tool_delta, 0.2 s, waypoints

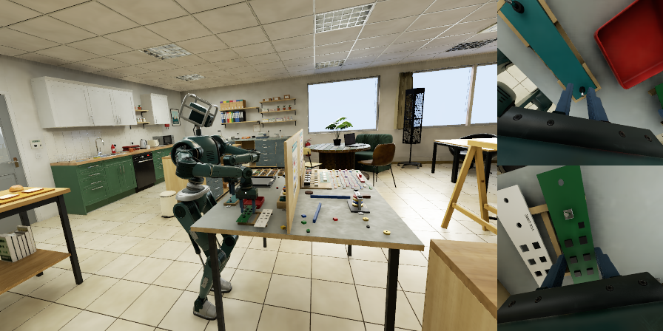R -33 453 1109, 0 100 0, -96 0 27, 53. L -132 419 1335, 1 100 0, 44 0 -90, 26. Base. Camera 492, -1 19 98, 100 7 0

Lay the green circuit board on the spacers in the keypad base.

R473511468500500500490 L544473493500500500500 B500500500
